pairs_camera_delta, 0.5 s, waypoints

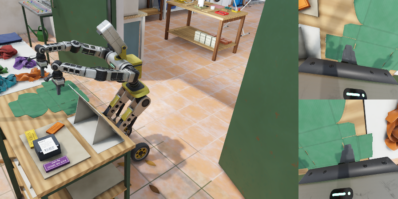R -835 -195 2006, -12 86 50, -62 -46 64, 0. L -638 -46 1801, -12 86 50, -62 -45 64, 0. Base. Camera 1114, 6 -84 -55

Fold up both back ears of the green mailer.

R: position x=-45 y=+46 z=+56 rotation rx=-3.6 ry=-2.3 rz=+3.9 | L: position x=+1 y=+81 z=+7 rotation rx=-3.3 ry=-2.3 rz=+3.9 grip=+1
